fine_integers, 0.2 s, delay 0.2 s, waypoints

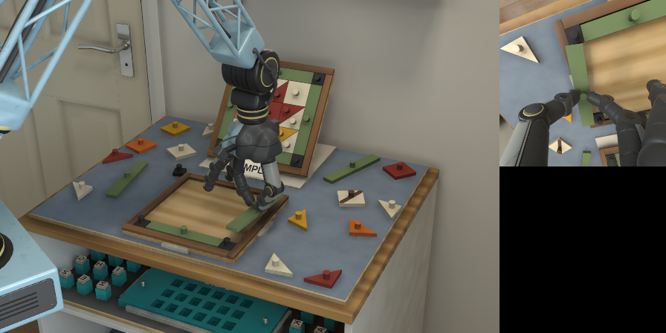R 628 4 85, 1 -1 -100, -16 99 -1, 10, tips 0 -17 176, 30 109 169, 0 17 178, -30 108 169. Base. Camera -130 -1101 864, 49 73 -47, 82 -57 -2
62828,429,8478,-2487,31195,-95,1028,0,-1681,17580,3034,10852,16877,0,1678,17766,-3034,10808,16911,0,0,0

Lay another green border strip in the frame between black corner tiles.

62146,1780,8164,-4256,31040,38,0,0,-1363,17461,3034,10872,16866,0,1152,17594,-3034,10882,16880,31,0,1
